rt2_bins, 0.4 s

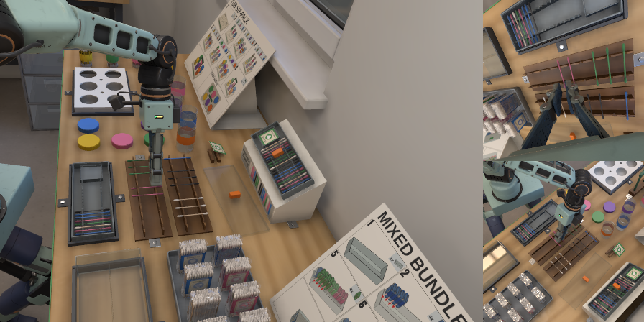R 408 99 64, 9 -32 -94, -26 91 -34, 11. Camera 480 -592 701, 13 77 -63, 98 -2 18

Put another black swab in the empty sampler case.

0 172 155 120 128 128 128 235
